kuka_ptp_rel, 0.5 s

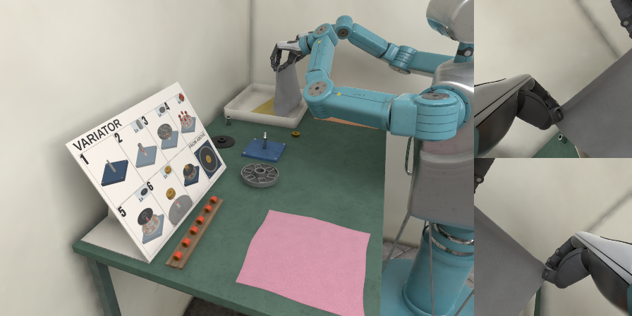R joints 96 30 -55 78 44 -61 30, 769 -170 218, 43 9 -90, 88 19 44, 0, tips 16 32 124, 22 45 124, 5 46 125. L joints 96 0 -55 73 7 -93 59, 726 26 218, 44 10 -90, -87 -19 -45, 0, tips 16 -34 123, 20 -46 124, 4 -44 124. Torso joints 160. Base. Camera -37 1072 565, 59 -63 -50, -73 -68 0

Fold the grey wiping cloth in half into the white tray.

R: PTP_REL {A1 -2.46, A2 -2.14, A3 -0.40, A4 -4.32, A5 -3.47, A6 6.54, A7 -0.25}
L: PTP_REL {A1 -2.22, A2 0.58, A3 -1.47, A4 -3.05, A5 -2.92, A6 6.45, A7 1.42}
